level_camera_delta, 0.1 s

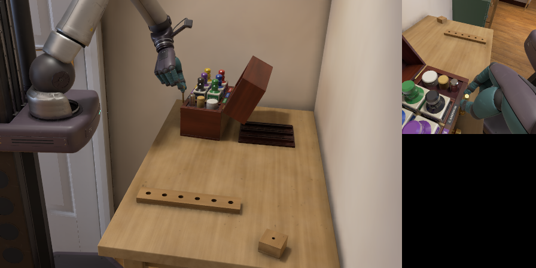R -45 525 1365, 47 88 -11, -23 1 -97, 2, tips 15 34 124, 16 57 126, 6 45 64, -10 43 57, -22 42 52. Base. Camera 667, 1 45 89, 100 -3 0

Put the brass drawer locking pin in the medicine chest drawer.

R500520501500500500498t501507498i501494498m500499502r500499502l501499501 B500500500
